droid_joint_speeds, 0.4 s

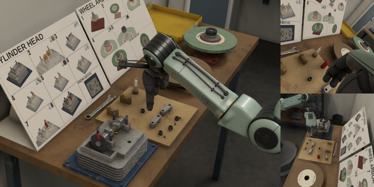R joints -13 18 95 -33 -93 54, 651 27 124, 0 -1 -100, 65 -76 1, 64, tips 19 15 149, 31 98 150, 9 98 150, -13 48 79. Torso joints 774. Camera -163 904 918, 59 -60 -55, -69 -72 5

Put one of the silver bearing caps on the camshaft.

[0.05, 0.10, -0.43, -0.19, -0.05, 0.70, 0.45, 0.000, 0.000, 0.000, 0.000, 0.000, 0.000, 0.000, 0.000, 0.000, 0.000, 0.000, 0.000, 0.000]
